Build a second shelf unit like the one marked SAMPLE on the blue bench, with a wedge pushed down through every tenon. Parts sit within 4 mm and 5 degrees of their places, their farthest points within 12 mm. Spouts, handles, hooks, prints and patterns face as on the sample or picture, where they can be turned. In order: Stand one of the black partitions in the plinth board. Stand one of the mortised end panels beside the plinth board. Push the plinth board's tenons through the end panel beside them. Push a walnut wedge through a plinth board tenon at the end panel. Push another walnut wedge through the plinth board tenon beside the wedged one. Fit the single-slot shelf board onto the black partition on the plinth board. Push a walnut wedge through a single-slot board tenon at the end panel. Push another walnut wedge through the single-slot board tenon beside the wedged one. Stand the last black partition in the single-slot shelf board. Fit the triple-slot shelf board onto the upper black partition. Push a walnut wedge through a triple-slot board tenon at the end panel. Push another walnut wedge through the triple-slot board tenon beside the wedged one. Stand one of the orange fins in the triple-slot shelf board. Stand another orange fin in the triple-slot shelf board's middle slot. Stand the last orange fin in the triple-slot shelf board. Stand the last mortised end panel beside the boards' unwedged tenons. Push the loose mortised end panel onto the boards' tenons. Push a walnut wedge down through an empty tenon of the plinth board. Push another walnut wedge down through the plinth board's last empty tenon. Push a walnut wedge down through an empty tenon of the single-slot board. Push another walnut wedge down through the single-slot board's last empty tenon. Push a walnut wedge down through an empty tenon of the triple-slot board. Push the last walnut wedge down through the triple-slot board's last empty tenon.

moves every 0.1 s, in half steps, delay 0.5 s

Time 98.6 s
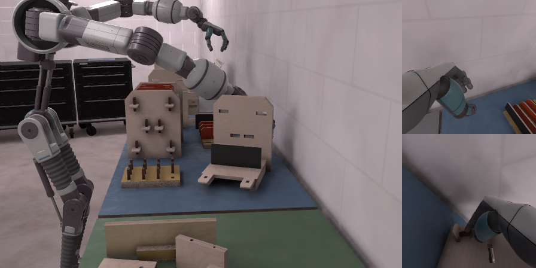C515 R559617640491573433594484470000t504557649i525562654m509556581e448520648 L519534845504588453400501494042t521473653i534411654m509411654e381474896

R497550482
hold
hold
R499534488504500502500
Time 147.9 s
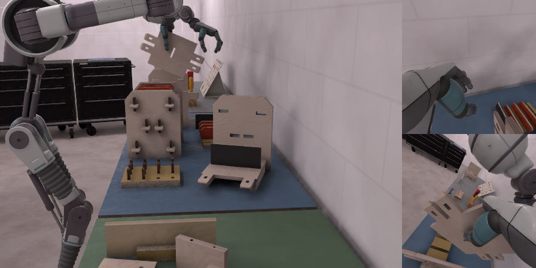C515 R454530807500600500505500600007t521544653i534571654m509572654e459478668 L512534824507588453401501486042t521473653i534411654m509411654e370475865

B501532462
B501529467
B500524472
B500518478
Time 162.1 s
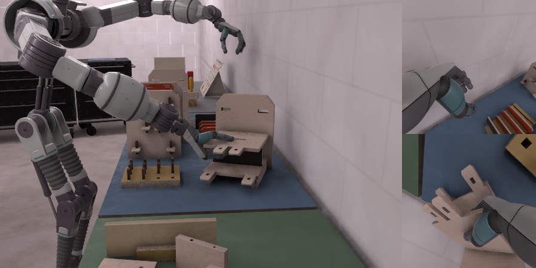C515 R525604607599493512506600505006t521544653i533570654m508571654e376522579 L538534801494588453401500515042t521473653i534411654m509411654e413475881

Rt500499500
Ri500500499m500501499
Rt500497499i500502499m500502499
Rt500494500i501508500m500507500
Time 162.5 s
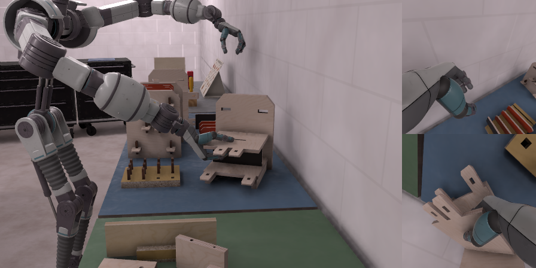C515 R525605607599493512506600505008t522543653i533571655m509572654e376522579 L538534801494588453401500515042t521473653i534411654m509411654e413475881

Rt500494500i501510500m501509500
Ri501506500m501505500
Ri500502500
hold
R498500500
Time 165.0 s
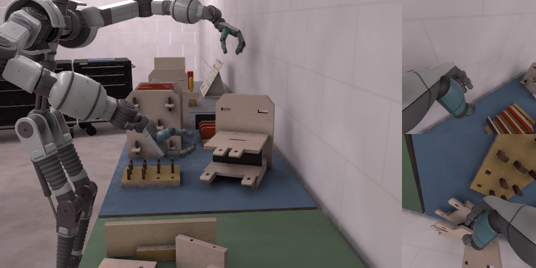C515 R490599599600491497510597520026t521535653i533582654m509582654e341521568 L538534802494588453401500515042t521473653i534411654m509411654e413475881

hold
Rt500498501i500502501m500499500
Rt500488502i499514503m499491495
Rt500472503i495527503m498478473
Rt500461500i491538499m499476454
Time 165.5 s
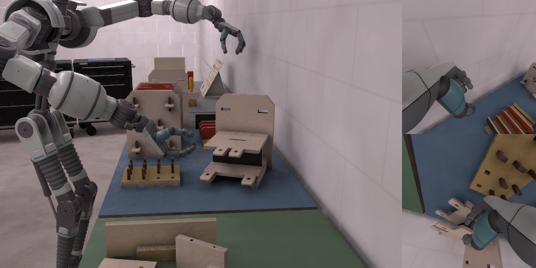C515 R490599599599491496510597520026t521535653i533582654m509582654e341521568 L538534802494588453401500515042t521473653i534411654m509411654e413475881

Rt500464497i492531496m499484454
Rt500477495i494520495m501495469
Rt500490497i496508497m501498488
Rm501500494
Rm501501497
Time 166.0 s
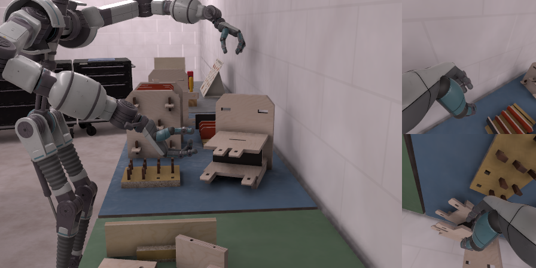C515 R490599599599491496510597520047t521516656i530603658m508563636e341521568 L538534801494588453401501515042t521473653i534411654m509411654e413475881

Rm500501497
hold
Re504492498
Re510484499
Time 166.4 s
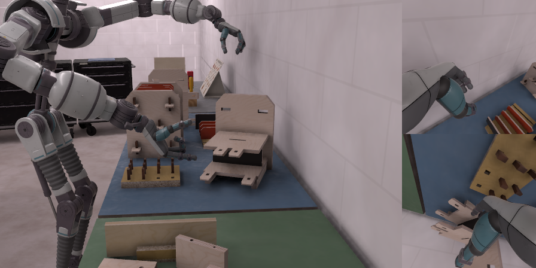C515 R490599599599491496510597520084t521487652i522629653m508553596e341521568 L538534801494588453401501515042t521473653i534411654m509411654e413475881

Re512480499
Re512480499
Re512482499
Re512482499
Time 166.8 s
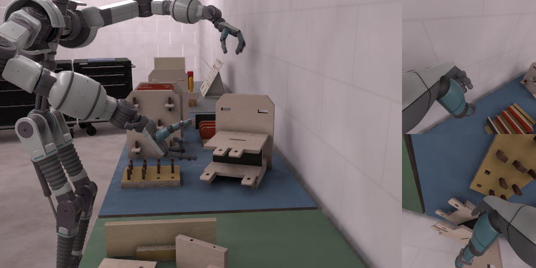C515 R490599599599491496510597520085t521487652i522629653m508554593e341521568 L538534801494588453401501515042t521473653i534411654m509411654e413475881

R502496500e514482501
Re512480501
Re514480501
Re514480501
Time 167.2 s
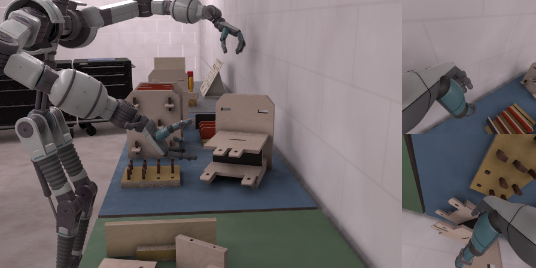C515 R490599599599491496510597520085t521487652i522629653m508554593e344518568 L538534802494588453401500515042t521473653i534411654m509411654e413475881

Re514482501
Re514480501
Re516478501
Re516476501
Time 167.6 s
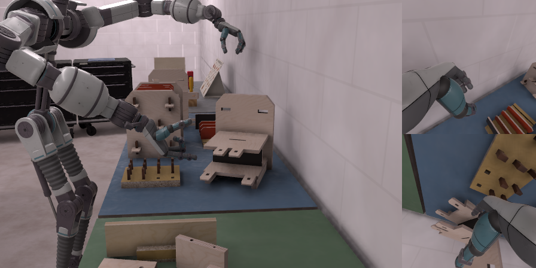C515 R490599599599490496510597521085t521487652i522629653m508554593e346514568 L538534801494588453401501515042t521473653i534411654m509411654e413475881

Re520478503
Re518476503
Re520476503
Re524476505
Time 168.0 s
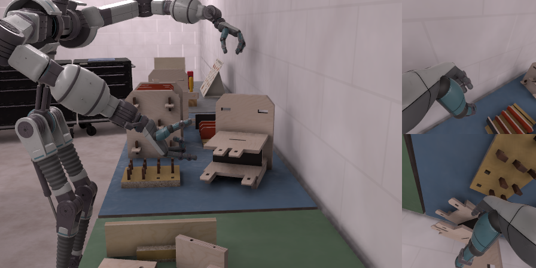C515 R490599599599491496510597521085t521487652i522629653m508554593e349510568 L538534801494588453401500515042t521473653i534411654m509411654e413475881

Re522474505
Re522472505
hold
hold
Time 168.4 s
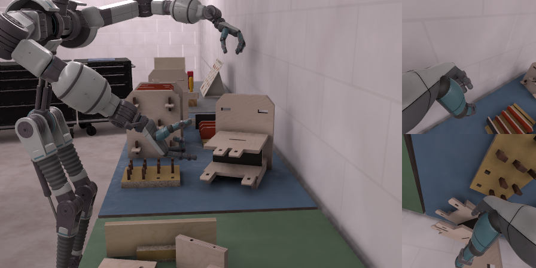C515 R490599600599490496510597521085t521487652i522629653m508554593e352506568 L538534801494588453401501515042t521473653i534411654m509411654e413475881

hold
hold
hold
hold
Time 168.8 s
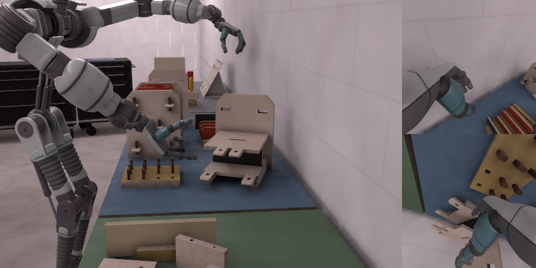C515 R490599600599490496510597521085t521487652i522629653m508554593e356501569 L538534801494588453401501515042t521473653i534411654m509411654e413475881

R494500500506504498500t500504501i500495501
R486500501514512497500t500510502i500489502e476518495
R476502503522518497500t500513501i500487501e462532492
R470500502528522497500t500513501i500488501e456538492
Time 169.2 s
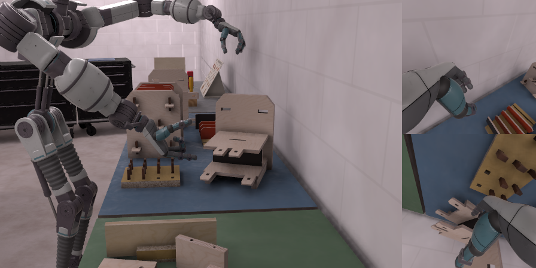C515 R490599599599491496510597521085t521487652i522629653m508554593e357500569 L538534801494588453401500515042t521473653i534411654m509411654e413475881

R466504500532524496500t500511500i500490500e454536492
R470500502532526496500t500511500i500490500e460534494
R472496501530526496500t500511500i500489500
R470502502530526496500t500511500i500489500
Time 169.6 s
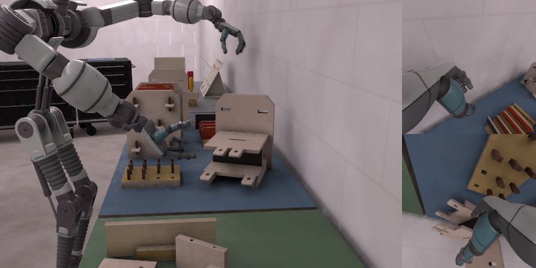C515 R488599600599490490512596526074t521493653i522621654m508554593e355502569 L538534802493588453401500515042t521473653i534411654m509411654e413475881

R472498503530526496500t500510500i500489500
R472500503532526496500t500510500i500489500
R472500503532524496500t500509500i500489500
R470502500530526496500t500509500i501489500
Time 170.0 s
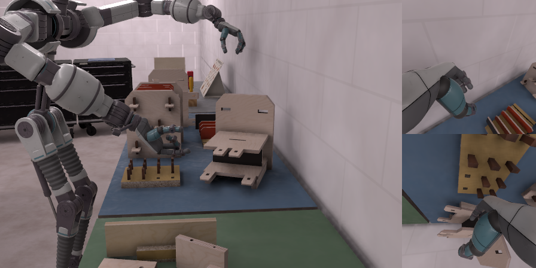C515 R482599599595492471521588543052t521508653i522607654m508554593e347508567 L538534801494588453401501515042t521473653i534411654m509411654e413475881

R472500501530526496500t500509500i501489500
R472500499530526496500t500510500i501490500
R474500499532524496500t500511500i500495500
R474502499532526496500t500500499i500499500
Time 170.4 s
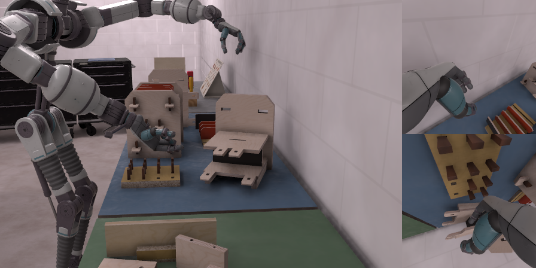C515 R475600599588497452533576556032t521521653i522593655m508554593e343510567 L538534802494588453401501515042t521473653i534411654m509411654e413475881

R474500501530526496500t501506498i501492498m500500499
R474500499530526496500t500501500i500499500m500500501
R474500499530526496500t500503501i500499501
R474500497530526496500t500502501m500500501
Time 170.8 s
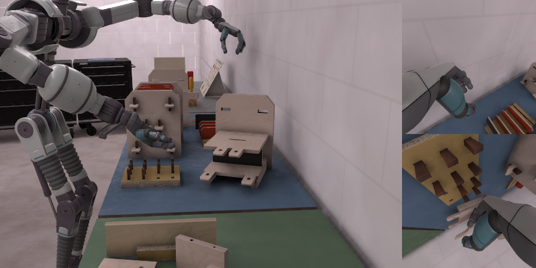C515 R469600598578507438546562564014t521532654i523580655m508554593e340511567 L538534801494588453401501515042t521473653i534411654m509411654e413475881

R476502499530526496500t500508498i501492498m500500498
R476502499532524496500t500501500i500500499m500500499
R478504497532524496500i500502500
R480504495530526498500m500500501
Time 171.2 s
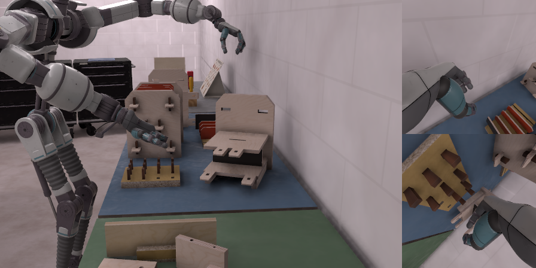C515 R463601597566519427560545566008t522537653i524576654m508554593e337511566 L538534801494588453401501515042t521473653i534411654m509411654e413475881

R482504497530526498500e498494500
R484504497530526496500e498494500
R484506495532526496500e494494500
R486508495532526496500
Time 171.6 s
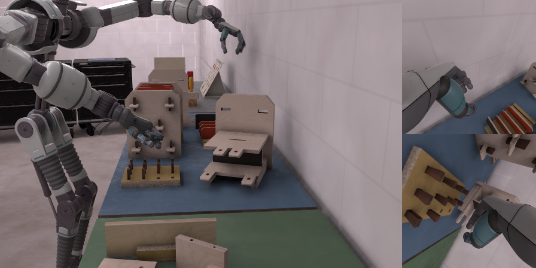C515 R458602597553534423572529563003t521541653i524574654m508554592e334511566 L538534802494588453401501515042t521473653i534411654m509411654e413475881

R488508495530526496500
R488510497530526496500
R490510495532526498500
R492510496532526498500
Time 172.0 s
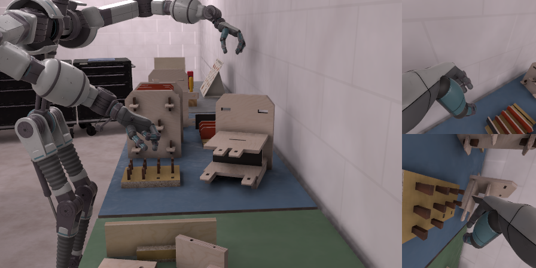C515 R453603596540550423584514553007t521539653i524577655m508554593e333510566 L538534802494588453401501515042t521473653i534411654m509411654e413475881

R494510496530526496500
R494514496530526496500
R496514494530526496500
R496516494530524496500
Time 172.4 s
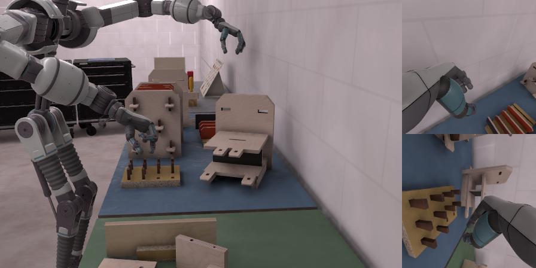C515 R450606596528565430593501538007t521538653i524577655m508554593e332509566 L538534801494588453401501515042t521473653i534411654m509411654e413475881

R498516496528522497500
R498514496524518497500
R500516498516512497500
R500522500508506498500
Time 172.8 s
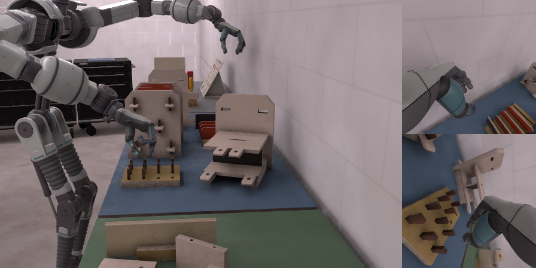C515 R449609595518579441598492520007t521538653i524577655m508554593e331509566 L538534802494588453401501515042t521473653i534411654m509411654e413475881

hold
R500506500
hold
hold
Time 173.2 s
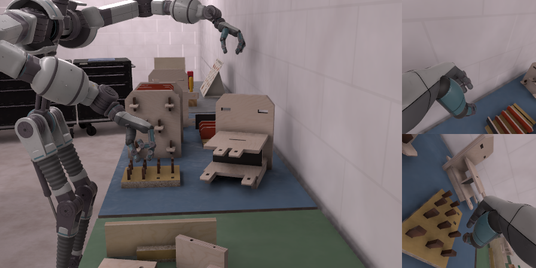C515 R448612595513588455599488503007t521538653i524577655m508554593e330509566 L538534801494588453401501515042t521473653i534411654m509411654e413475881

hold
R500522500
R500542500500502500500
R498548500
R500534500e522508503
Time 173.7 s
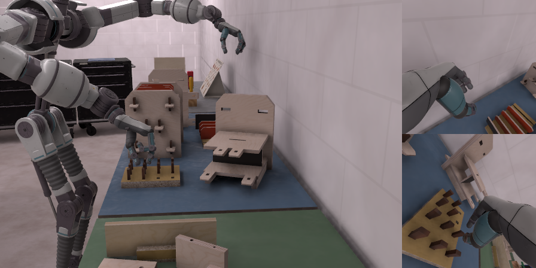C515 R448615595512589456599487501007t521538653i524577655m508554593e331510566 L538534801494588453401501515042t521473653i534411654m509411654e413475881

R500518498
R500506500
hold
Rt500503500i500499500
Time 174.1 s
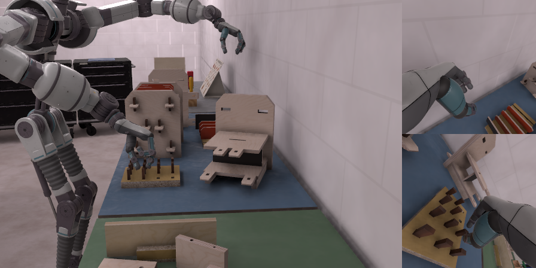C515 R448621595512589456599487501007t521538653i524577655m508554593e334512566 L538534802494588453401500515042t521473653i534411654m509411654e413475881

Rt500506500i500496500
Rt500506500
Rt500506500i501495500
Rt500505500i501495500
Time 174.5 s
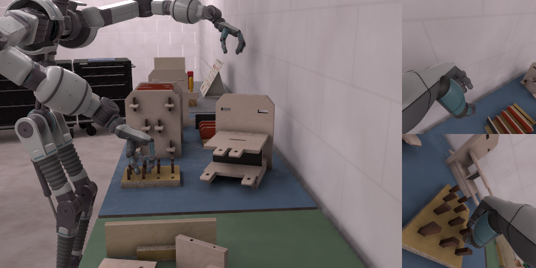C515 R448624595512589456599487500007t521538653i524577655m508554593e336512566 L538534801494588453401501515042t521473653i534411654m509411654e413475881

Rt500503500i500497500
Rt500504498i500496498m500500499
Rt501508497i501492497m500500496
Rt501512496i502489496
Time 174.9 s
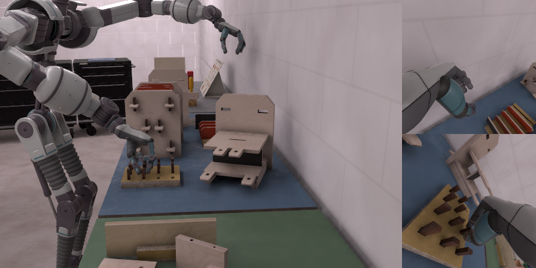C515 R448624595512589456599487500000t522544654i524573655m508554593e336512566 L538534801494588453401500515042t521473653i534411654m509411654e413475881

Rm500500496
Rm500500496
Rm500500496
Rm500500496
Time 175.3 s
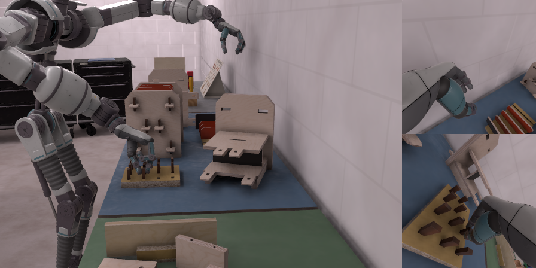C515 R447624595512589456599487500000t521546653i524572655m508554592e335512566 L538534802494588453401501515042t521473653i534411654m509411654e413475881

hold
R500488500t502515495i502486495m500500496
R500464500i502485495
R502442502t502516495m500500496
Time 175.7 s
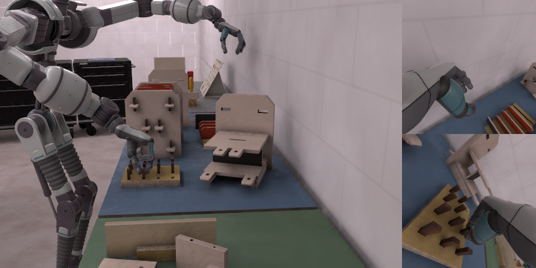C515 R448624595512589456599487500000t521547653i524571655m508555587e336512566 L538534801494588453401501515042t521473653i534411654m509411654e413475881

R504430504m500501497
R509426520500500502500
R522418543500502502500
R531414564500504504500
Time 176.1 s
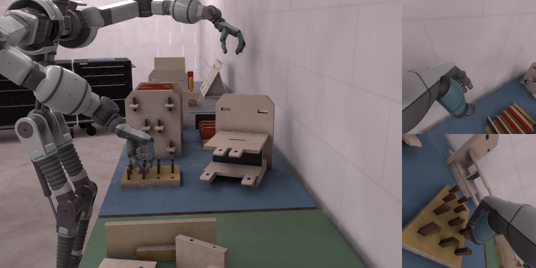C515 R448622595512589456599487500000t521547653i524571655m508555582e335512566 L538534801494588453401500515042t521473653i534411654m509411654e413475881

R538412572498504504500
R542414576498504504500e566492505
R542414576498504504500
R546416576500504504500
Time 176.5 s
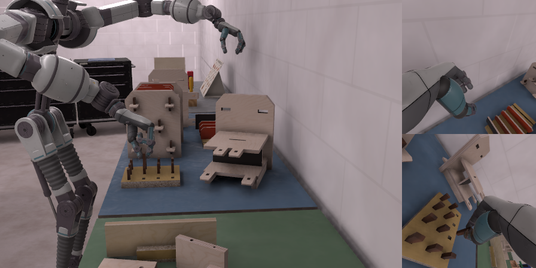C515 R449608598511589456599488500000t521547653i524571655m508556579e330509566 L538534801494588453401501515042t521473653i534411654m509411654e413475881

R548422577500506506500
R552426579
R558428581498506504500e611482532
R564434583498506504500e618478540
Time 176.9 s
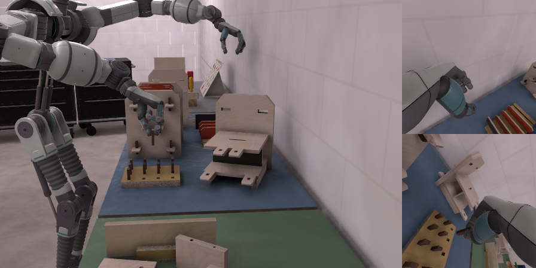C515 R456591612508589455599490498000t521547653i524571655m508556579e339508566 L538534802493588453401500515042t521473653i534411654m509411654e413475881

R568438584498506506500e624478550
R572452584500506506500e619484556
R578458584500506506500e619484564
R584472582498506506500e618488574
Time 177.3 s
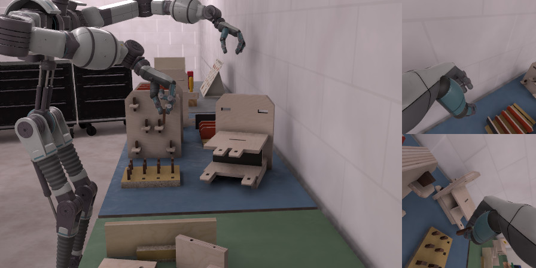C515 R466575627504589455600492495000t521547653i524571655m508556579e357506570 L538534801494588453401500515042t521473653i534411654m509411654e413475881

R590486581498506506500e614494580
R594502575500508504500e606500586
R597516571500508504500e598506587
R597530563498506504500e588514589
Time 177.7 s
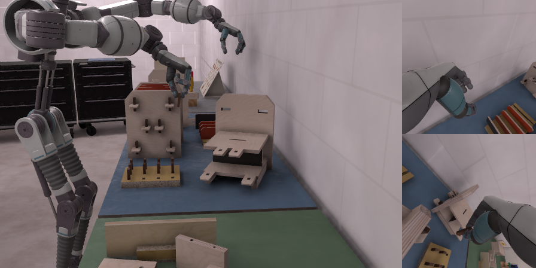C515 R480563644499589454599496490000t521547653i524571655m508556579e381502579 L538534802493588453401500515042t521473653i534411654m509411654e413475881

R597544557498506504500e580522590
R600550549500506504500e572526590
R600556543500506504500e565528593
R603560531498506504500e559530595
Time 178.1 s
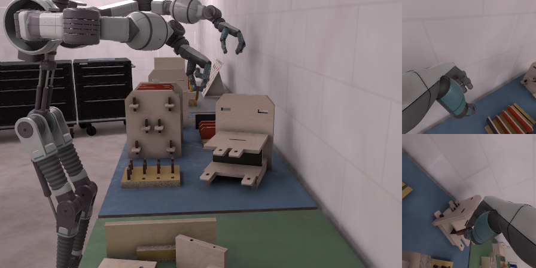C515 R498561660492588454599501485000t521547653i524571655m508556579e404500595 L538534802493588453401500515042t521473653i534411654m509411654e413475881

R605558519498508504500e553530599
R606558499500508504500e547532597
R603558473500510506500e539532592
R593548441498510506500
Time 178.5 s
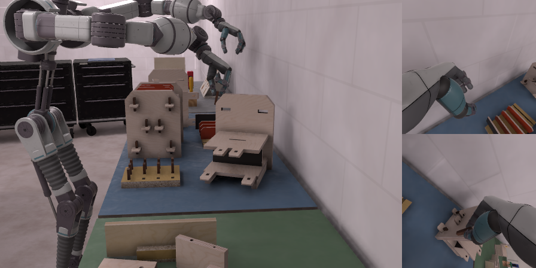C515 R518569671486588454598505480000t521547653i524571655m508556579e422504614 L538534801494588453401501515042t521473653i534411654m509411654e413475881

R574538414498510506500
R551524398498510504500
R531512399498508504500
R514508417
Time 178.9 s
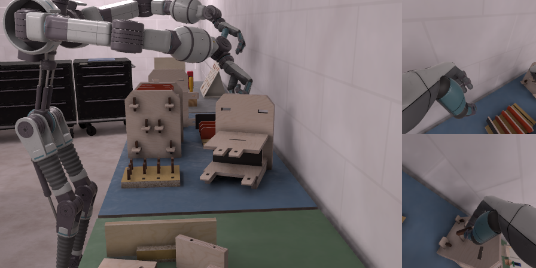C515 R539581674478586454596510474000t521547653i524571655m508556579e434510634 L538534802494588453401501514042t521473653i534411654m509411654e413475881

R503508440
R498506464
hold
hold
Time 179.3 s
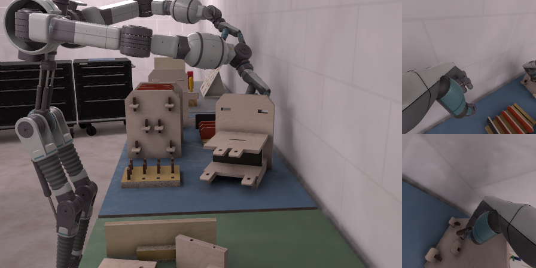C515 R552588658469584456593516466000t521547653i524571655m508556579e439515649 L538534802494588453401501515042t521473653i534411654m509411654e413475881

hold
hold
hold
hold
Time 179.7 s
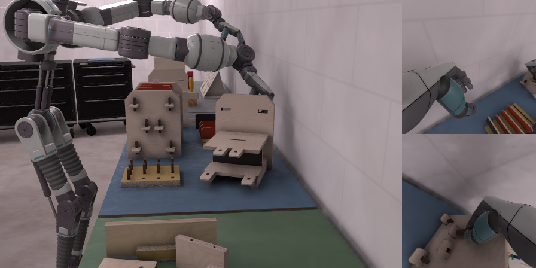C515 R552589648469584456592516465000t521547653i524571655m508556579e438516647 L538534801494588453401501515042t521473653i534411654m509411654e413475881

R498504494502502498500t503517494i503483494e502494496
R499508490502504496500i503482493
R501510490
R502510496
R504506498
